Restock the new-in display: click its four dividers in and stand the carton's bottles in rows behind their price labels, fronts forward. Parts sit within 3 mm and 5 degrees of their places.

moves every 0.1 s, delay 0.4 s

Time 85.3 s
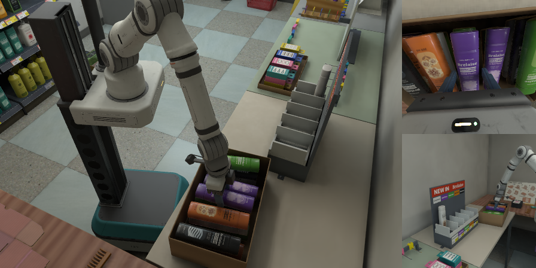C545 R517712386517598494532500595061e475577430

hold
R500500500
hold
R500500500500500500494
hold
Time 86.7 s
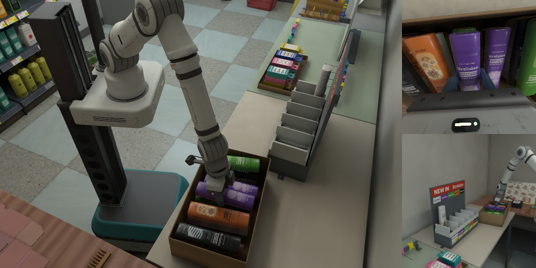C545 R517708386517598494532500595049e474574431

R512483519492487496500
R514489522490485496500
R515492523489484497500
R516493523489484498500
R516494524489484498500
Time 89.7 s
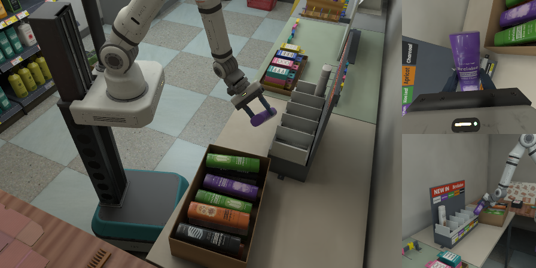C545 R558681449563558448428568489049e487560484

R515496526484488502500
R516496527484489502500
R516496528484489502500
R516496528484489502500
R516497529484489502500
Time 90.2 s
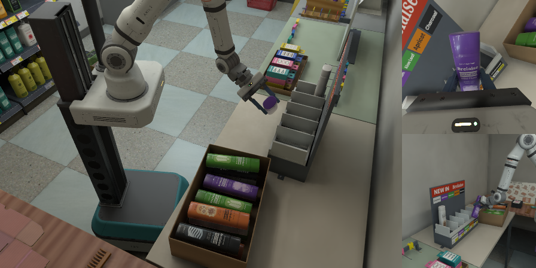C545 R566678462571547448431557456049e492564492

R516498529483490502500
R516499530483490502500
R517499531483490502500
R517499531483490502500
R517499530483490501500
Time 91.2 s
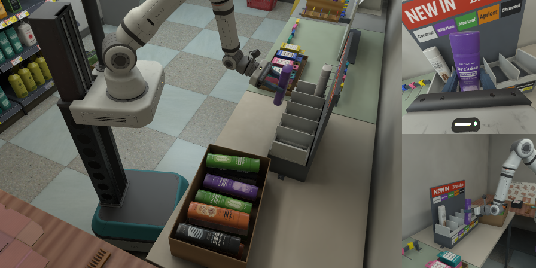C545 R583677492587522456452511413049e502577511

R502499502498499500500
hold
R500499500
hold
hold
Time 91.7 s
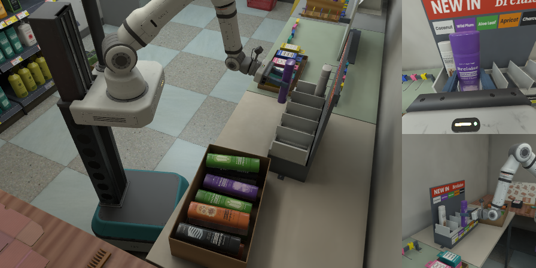C545 R587678498589517458458500409049e504581514

R505499498
R511500495
R522500489
R530501485
R534502483
R534504484
R531505486
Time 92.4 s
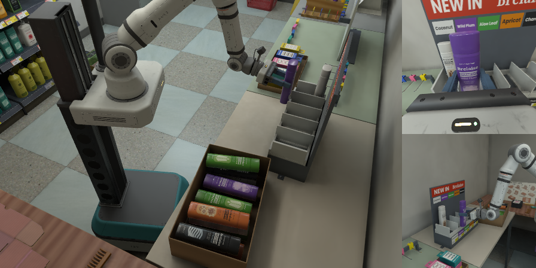C545 R592678496589517458458500409049e506582512

R527507487
R524508487
R523508489
R518509491
R513509494
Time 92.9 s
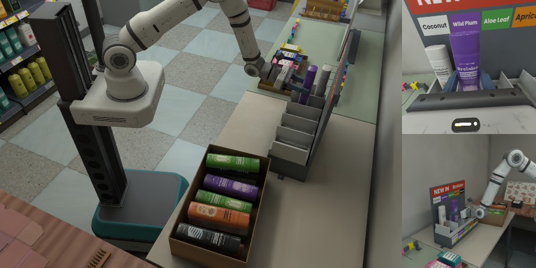C545 R609681488589517458457500410049e512589506

R506508497
R503507499
R500505500
R500503500500500500512
R499501500
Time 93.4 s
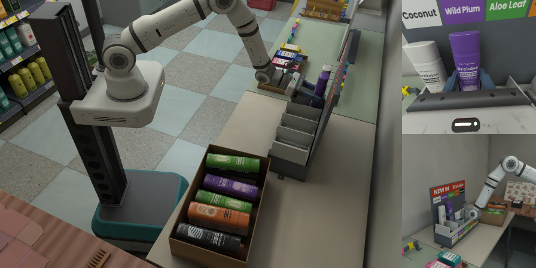C545 R617685484589517458458500409049e516596503

hold
hold
hold
hold
hold
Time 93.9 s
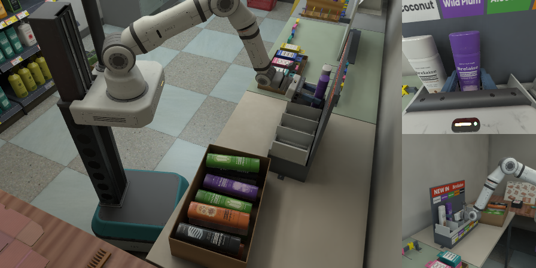C545 R617687484589517458458500409060e517598503

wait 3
R495499502
R489497505
R480495510
R473494513
R470494509501500502500
R472494500501500504500
R477496484502500508500
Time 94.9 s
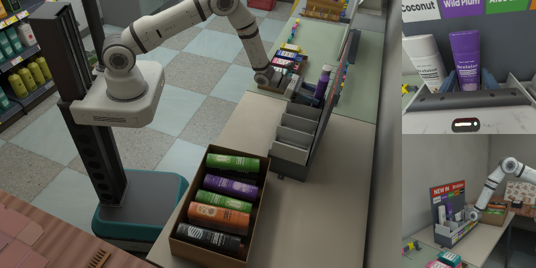C545 R614687485589517458458500409061e516595505

R481499469503501511500
R483500456505501514500
R481501450506500516500
R478502448506500517500
R476503448506500517500
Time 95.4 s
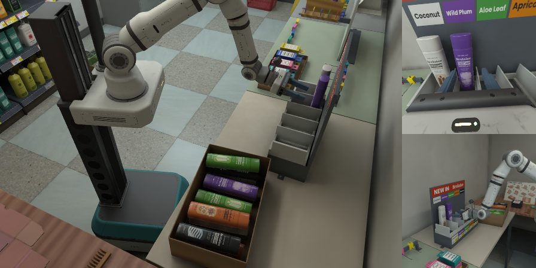C545 R601684485588525459458498409061e510584502

R475504449507499517500
R473504450507499517500
R470504451507499517500
R469504452506499516500
R468504453506499516500
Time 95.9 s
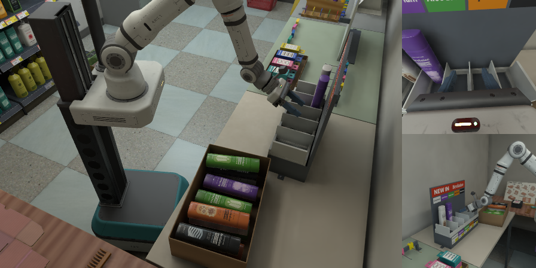C545 R590685459577552462459495409061e500572483

R467504453507498516500
R465504454507498516500
R463504454506498516500
R463504456506498516500
R462504456506498516500
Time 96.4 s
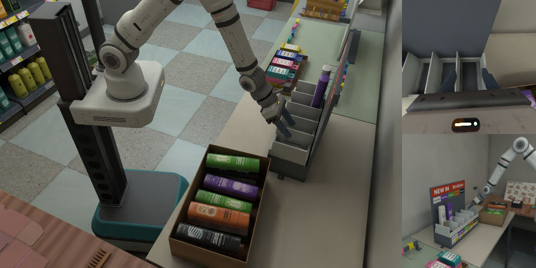C545 R575688434559576472462494407061e490566467

R460503455506498516500
R460502456506498515500
R460502458506498515500
R460503458505498515500
R459503458505498515500
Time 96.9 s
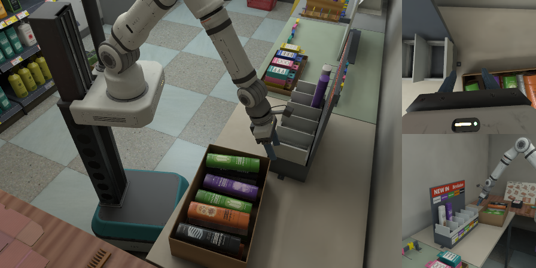C545 R556690410535592482468494405061e483566453

R458503459506498515500
R457503460506498515500
R458505461505498515500
R462508466505499514500
R467511472505499512500
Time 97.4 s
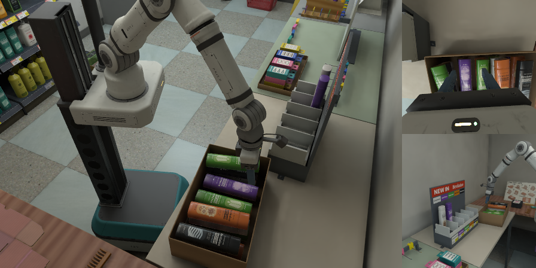C545 R535691388510599493473496404061e479572439

R476512480503499509500
R485511487502499505500
R494506495
R498503499500500501500
hold
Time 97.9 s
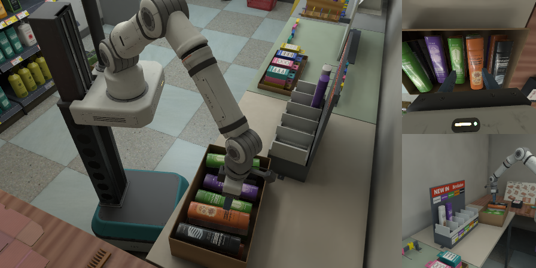C545 R516695371487599503476500403061e478582427

hold
hold
hold
R500502500
R500505500
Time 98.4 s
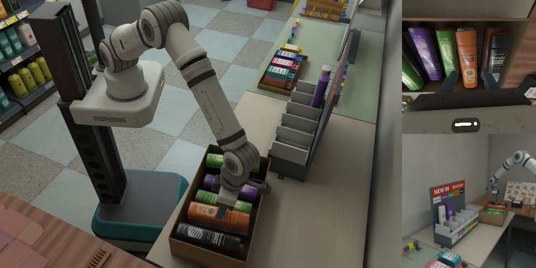C545 R513697368483598504476500403061e478584425

R500511500
R500515500
R499518501
R499519501500501500500
R499519500
R500519500
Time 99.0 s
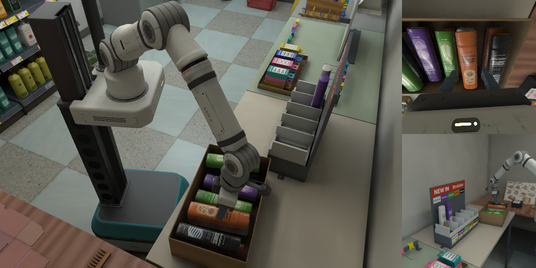C545 R513700369483598504476500403061e479586424

R500516500
R500513500
R500508500
R500505500500500500484
hold
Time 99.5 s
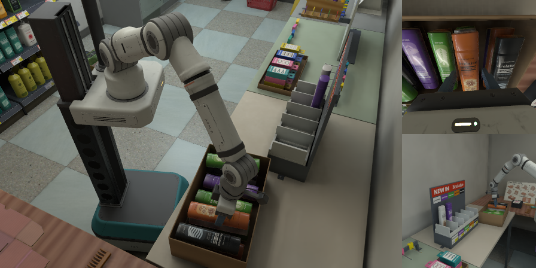C545 R513710369483598504476500403061e481591422

R500502500
hold
hold
hold
R499498500500500500494
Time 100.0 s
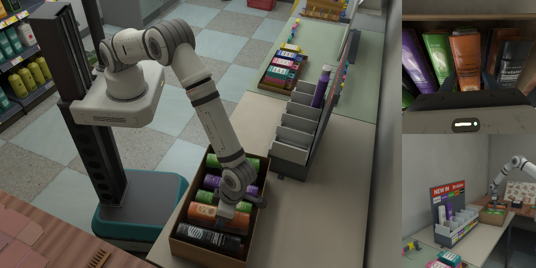C545 R513713369483598504476500403054e481593421

R500493500
R500484500
R502474500
R505465503499500498500
R510461507497500496500
R517463514495501493500
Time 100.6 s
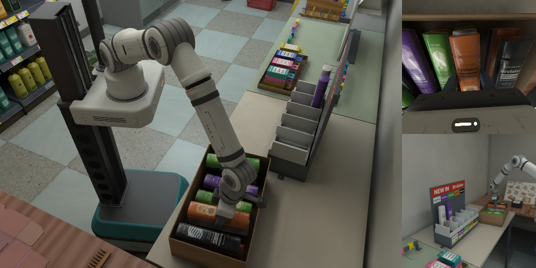C545 R513711369483598504476500403049e481591422

R524469521493501490500
R530477528492501487500
R534482534491502484500
R536486539491502483500
R536487542491502482500
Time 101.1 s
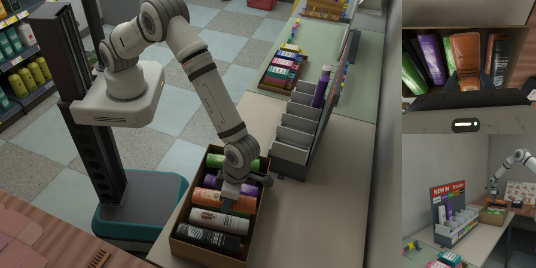C545 R520694374493600497475495403049e478577431

R534489544491502482500
R532489545492501482500
R530490547492501482500
R528490547493502482500
R526490548493502481500
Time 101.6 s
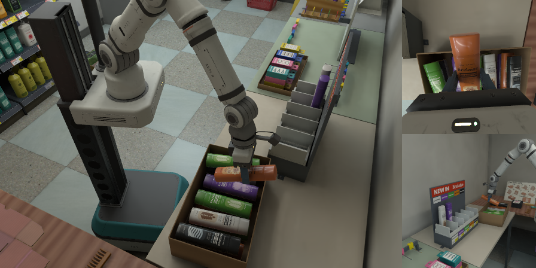C545 R538687394522596481469488406049e476564448

R525490547494501481500
R523491547494501481500
R522491546494501481500
R519491545494501481500
R517492543495500481500
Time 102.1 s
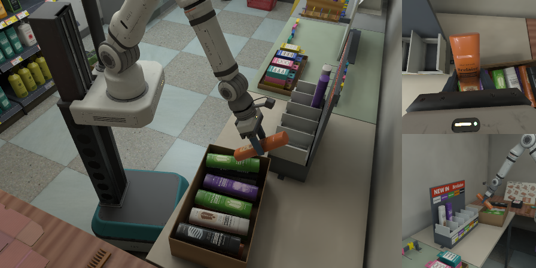C545 R552682418551580469462488408049e477558462

R516493541495500481500
R516494540495500481500
R515495539494500480500
R514496536494499480500
R513499532495499482500
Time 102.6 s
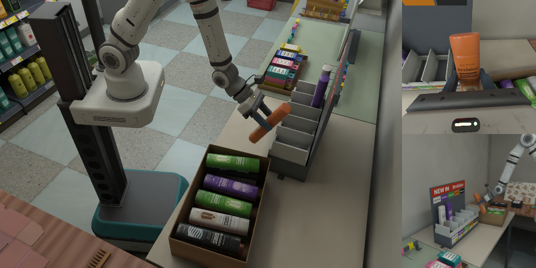C545 R562678441574555461458493410049e485560474

R512500528495499484500
R509501521496499488500
R506501515497499492500
R503500507499500495500
hold
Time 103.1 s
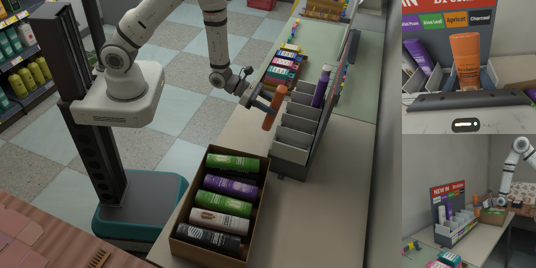C545 R569677459587526458457499410049e500571485

hold
R500499500
R500499500
hold
R501499499
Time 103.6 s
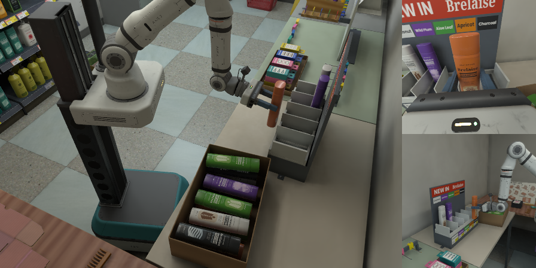C545 R571678463589518458458500409049e504576489

R505499497
R511500495
R521500490
R530500486
R534501484
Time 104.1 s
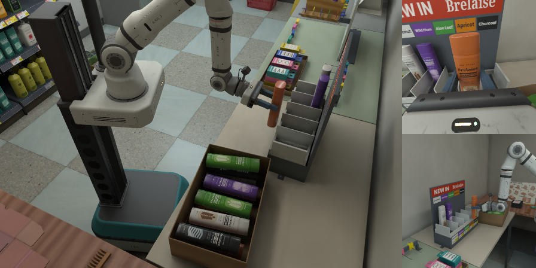C545 R571678463589518458458500409049e504576488

R533503484
R531505485
R528507487
R525509488
R522509489
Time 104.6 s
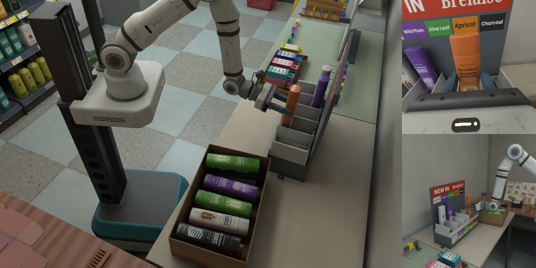C545 R586678456589517458457500410049e506579484

R517508491
R512509494
R507508497
R503508499
R500505500
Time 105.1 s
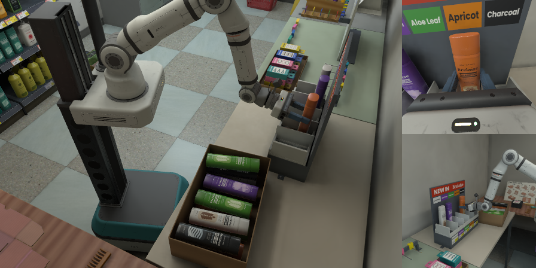C545 R599683450589518458457500409049e511587480

R499503500500500500512
hold
R500501500
hold
hold
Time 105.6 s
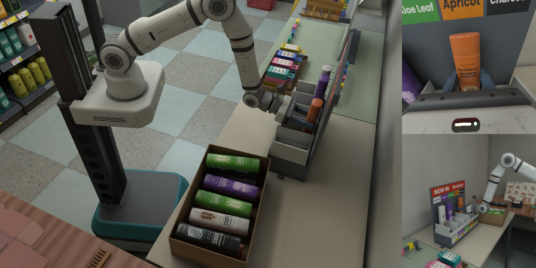C545 R601686449589517458457500409049e513590479

hold
hold
hold
hold
R495498503
